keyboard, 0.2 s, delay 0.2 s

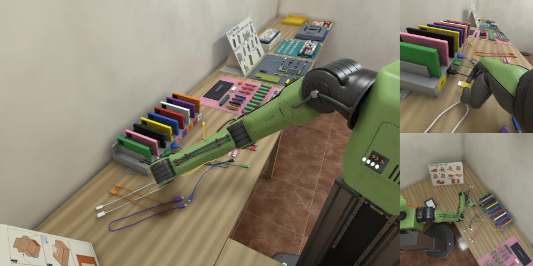R -153 749 688, -36 89 27, 54 -4 84, 4, tips 18 34 106, 18 61 108, 7 46 62, -10 44 56. Base. Camera 789, -2 63 78, 100 2 0

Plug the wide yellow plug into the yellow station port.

> x4 thumb 0 -3 2 index 0 2 1
